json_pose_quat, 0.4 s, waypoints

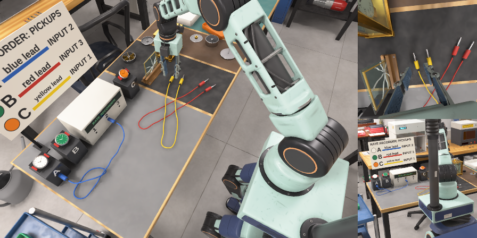R 560 -261 55, -1 0 -100, -98 -18 1, 42. Base. Camera 171 332 745, 29 -47 -83, -87 -48 -3
{"arm": {"position": [0.560, -0.261, 0.055], "rotation": [0.003, 0.767, -0.642, -0.002], "gripper": 0.042}, "base": [0.000, 0.000, 0.000]}

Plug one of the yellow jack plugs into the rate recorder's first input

{"arm": {"position": [0.561, -0.263, 0.023], "rotation": [0.008, 0.764, -0.645, 0.001], "gripper": 0.028}}
